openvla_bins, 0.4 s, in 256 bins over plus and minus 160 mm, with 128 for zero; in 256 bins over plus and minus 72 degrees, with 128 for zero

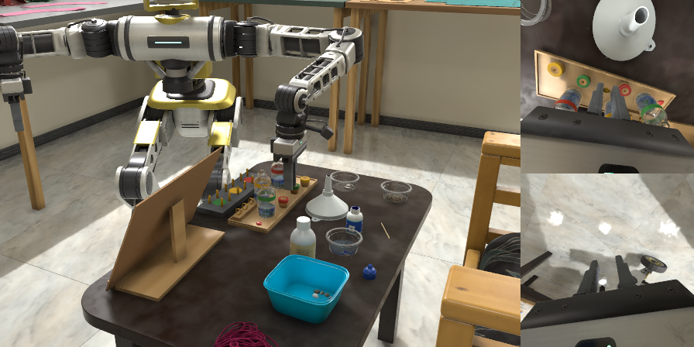R -610 -124 1352, 0 92 39, -45 -35 83, 30. L 72 23 1294, 1 92 39, -37 37 -85, 15. Base. Camera 586, -1 -92 -39

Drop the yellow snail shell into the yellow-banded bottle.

128 128 128 128 128 128 70 97 89 108 128 128 128 29 128 128 128
